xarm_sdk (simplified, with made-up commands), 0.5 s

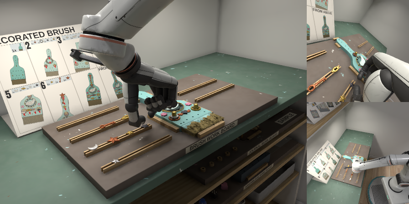R 516 -253 853, 0 -4 -100, -16 -99 4, 8, tips 25 46 155, 25 88 157, 9 62 105, -14 58 93, -30 56 84. Base. Camera 183 320 1205, 44 -80 -41, -89 -46 -4
arm.set_servo_cartesian([516.0, -253.2, 852.9, 177.8, -0.1, -9.1])
arm.set_gripper_position(52)
arm.move_thumb(24.5, 45.5, 154.9)
arm.move_index(24.7, 88.5, 157.0)
arm.move_middle(8.8, 61.7, 104.9)
arm.move_ring(-14.3, 57.6, 93.5)
arm.move_little(-30.1, 55.6, 84.4)
base.move(0.0, 0.0, 0.0)

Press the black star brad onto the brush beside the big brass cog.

arm.set_servo_cartesian([520.4, -253.8, 841.6, 178.0, -0.1, -8.6])
arm.set_gripper_position(50)
arm.move_thumb(24.6, 45.6, 154.9)
arm.move_index(24.6, 87.9, 156.9)
arm.move_middle(8.6, 62.1, 105.4)
arm.move_ring(-14.4, 57.7, 93.8)
arm.move_little(-29.7, 55.5, 84.3)
